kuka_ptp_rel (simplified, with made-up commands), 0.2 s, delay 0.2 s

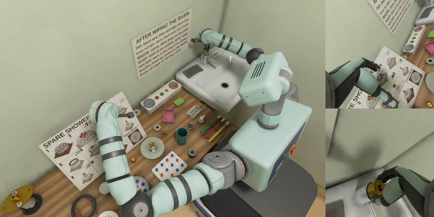R joints 79 58 -44 73 89 -133 135, 653 -396 164, 0 -1 -100, 37 -93 0, 32, tips 7 17 104, 22 61 105, 5 63 105. L joints 73 99 -32 99 130 -90 32, 520 382 313, 0 0 -100, -94 34 0, 81, tips 13 10 103, 18 -89 104, 3 -90 105. Torso joints 166. Base. Camera 49 520 968, 46 -39 -80, -69 -73 -4

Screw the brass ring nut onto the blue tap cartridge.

R: GRIP(32.2)
R: SET_thumb({thumb_x -6.8, thumb_y -18.5, thumb_z 4.5})
R: SET_index({index_x 2.0, index_y 10.1, index_z 2.5})
R: SET_middle({middle_x 0.5, middle_y 10.5, middle_z 3.0})
